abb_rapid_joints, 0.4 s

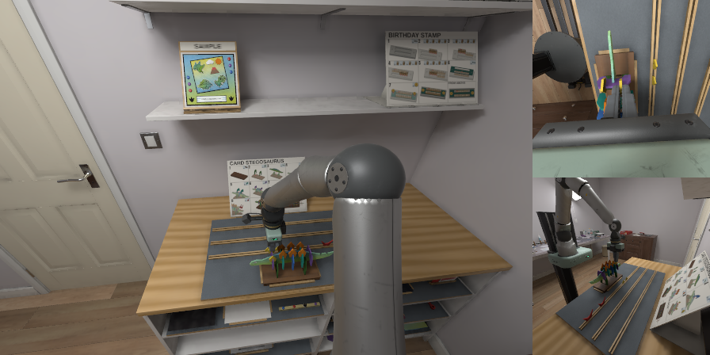R joints 12 28 24 112 -16 43 -69, 505 60 979, 0 0 -100, 100 0 0, 3. Torso joints 571. Base. Camera 21 139 1603, 83 -10 -55, -12 -99 0
MoveAbsJ [12.1,28.0,23.8,112.2,-16.0,43.0,-68.9], vmax, fine, tool0;
g_MoveTo 3.1;
Set_torso [571.0];
Set_base [0.0,0.0,0.0];

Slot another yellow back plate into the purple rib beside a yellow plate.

MoveAbsJ [11.8,28.9,23.4,112.5,-16.6,41.9,-68.4], vmax, fine, tool0;
g_MoveTo 0.1;
Set_base [0.0,-0.1,0.0];
